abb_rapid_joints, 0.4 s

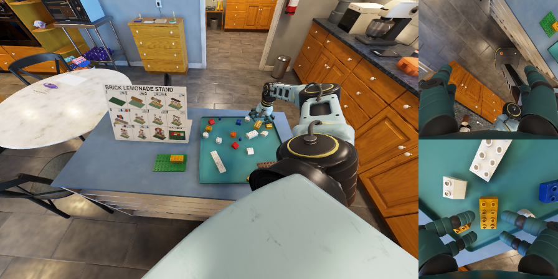R joints 56 77 -87 47 -74 63 129, 358 -673 41, 0 0 -100, 95 30 0, 33, tips 19 -25 110, 19 25 109, -19 25 109, -19 -25 109. L joints 2 136 27 86 139 -113 108, 355 352 565, 0 0 -100, 0 -100 0, 112, tips 19 66 131, 19 -66 131, -19 -66 131, -19 66 131. Torso joints 803. Base. Head -41 52. Camera 108 -51 646, 46 -40 -79, -66 -75 0
T_ROB_R: MoveAbsJ [56.2,77.3,-87.5,47.5,-73.6,62.8,128.7], vmax, fine, tool0;
T_ROB_R: g_MoveTo 33.4;
T_ROB_R: Set_thumb [18.6,-24.9,109.6];
T_ROB_R: Set_index [18.6,24.7,109.3];
T_ROB_R: Set_middle [-18.6,25.2,109.4];
T_ROB_R: Set_ring [-18.6,-25.0,109.3];
T_ROB_L: MoveAbsJ [1.8,135.5,27.2,86.4,138.6,-113.1,107.8], vmax, fine, tool0;
T_ROB_L: g_MoveTo 111.7;
T_ROB_L: Set_thumb [18.6,66.1,131.1];
T_ROB_L: Set_index [18.6,-66.1,131.0];
T_ROB_L: Set_middle [-18.6,-66.1,131.0];
T_ROB_L: Set_ring [-18.6,66.1,131.1];
Set_torso [803.4];
Set_base [0.0,0.0,0.0];
Set_head [-41.4,52.4];

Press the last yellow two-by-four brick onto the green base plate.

T_ROB_R: MoveAbsJ [55.3,75.8,-87.6,45.4,-72.8,62.2,128.1], vmax, fine, tool0;
T_ROB_R: g_MoveTo 26.6;
T_ROB_R: Set_thumb [18.6,-22.9,108.1];
T_ROB_R: Set_index [18.6,21.2,107.8];
T_ROB_R: Set_middle [-18.6,21.7,107.9];
T_ROB_R: Set_ring [-18.6,-21.5,107.8];
Set_base [-0.1,0.0,0.0];
Set_head [-41.2,52.4];
